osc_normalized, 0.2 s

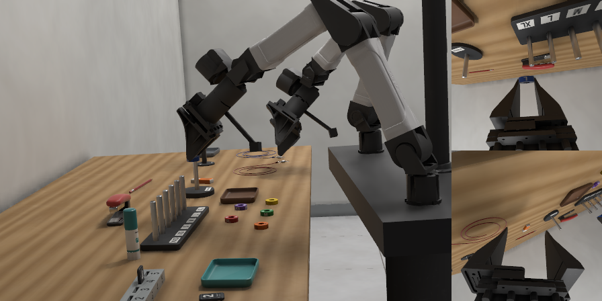R 304 -341 881, 69 32 -65, 10 85 52, 75. L 519 48 939, 72 -22 -66, 30 95 0, 29. Camera 390 1741 1216, 3 -99 -16, -100 -2 -7

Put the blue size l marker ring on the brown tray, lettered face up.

[0.000, 0.000, 0.000, 0.000, 0.000, 0.000, -1.00, -0.177, -0.227, -0.049, 0.005, 0.007, -0.140, 0.30]
